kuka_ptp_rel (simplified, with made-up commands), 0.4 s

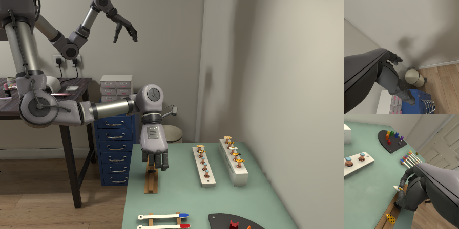R joints -6 32 95 -4 -101 107, 332 -561 847, -1 0 -100, -30 -95 1, 1, tips 15 34 108, 22 57 110, 5 44 70, -11 41 62, -27 38 56. L joints 32 17 117 -161 111 -172, 522 215 1115, 0 0 -100, -100 0 0, 96, tips 15 12 123, 26 -105 124, 5 -106 125, -16 -106 122, -40 -102 103. Torso joints 592. Base. Camera 36 -1140 1331, 46 78 -42, 87 -50 2

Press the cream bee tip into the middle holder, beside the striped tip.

R: PTP_REL {A1 20.85, A2 -6.54, A3 -20.82, A4 -6.91, A5 -0.78, A6 -2.02}
R: GRIP(0.2)
L: PTP_REL {A1 -0.08, A2 -0.02, A3 0.08, A4 -0.01, A5 0.03, A6 0.03}
